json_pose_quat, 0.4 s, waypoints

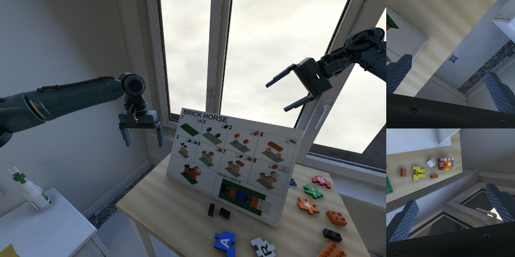R 592 -282 329, 29 65 -71, 21 68 71, 102. L 505 201 174, 0 0 -100, 0 100 0, 110. Base. Camera 120 4 448, 88 4 -48, 4 -100 0
{"right": {"position": [0.592, -0.282, 0.329], "rotation": [0.094, 0.154, 0.910, 0.372], "gripper": 0.102}, "left": {"position": [0.505, 0.201, 0.174], "rotation": [0.000, 0.000, 1.000, 0.000], "gripper": 0.110}, "base": [0.000, 0.000, 0.000]}

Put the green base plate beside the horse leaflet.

{"right": {"position": [0.596, -0.303, 0.252], "rotation": [0.133, 0.392, 0.878, 0.240], "gripper": 0.078}, "base": [0.000, -0.001, 0.000]}
